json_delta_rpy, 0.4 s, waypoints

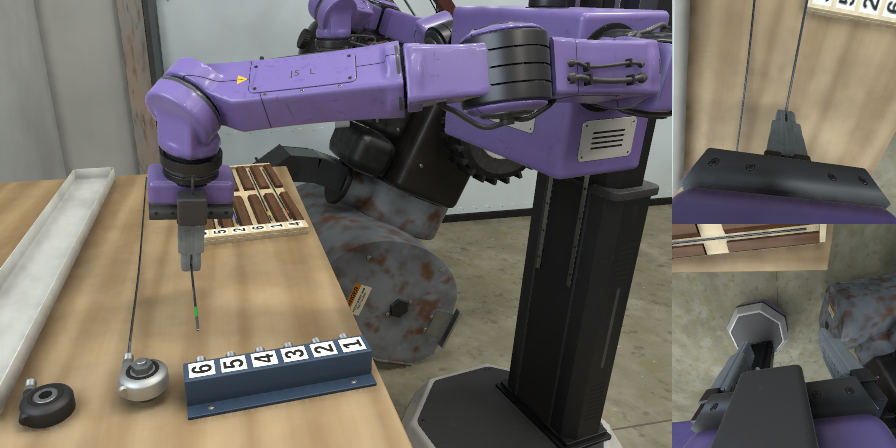R 326 -278 126, 0 0 -100, 0 -100 0, 94. L 682 139 52, 6 -22 -97, -99 10 -9, 2. Camera 751 815 367, -34 -86 -38, -93 37 0

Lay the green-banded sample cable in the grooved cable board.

{"right": {"position": {"x": -0.1, "y": 0.0, "z": 0.0}}, "left": {"position": {"x": -56.7, "y": -130.1, "z": 3.0}, "rotation": {"roll": 0.1, "pitch": 1.1, "yaw": 0.1}, "grip": 0.00}}
